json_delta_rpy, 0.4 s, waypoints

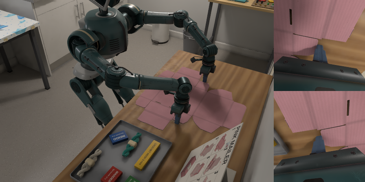R 593 -206 813, 0 -9 -100, 0 100 -9, 0. L 590 191 813, 0 9 -100, -1 100 9, 0. Base. Camera 872 -1025 1682, -41 66 -63, 85 53 0

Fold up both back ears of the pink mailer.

{"right": {"position": {"x": -0.1, "y": 2.7, "z": 11.7}, "rotation": {"roll": 0.9, "pitch": -0.4, "yaw": 0.0}}, "left": {"position": {"x": 0.3, "y": -3.5, "z": 10.6}, "rotation": {"roll": 0.0, "pitch": -0.5, "yaw": -0.4}}, "base": {"forward": 0.1, "left": 0.0, "turn_left": 0.0}}
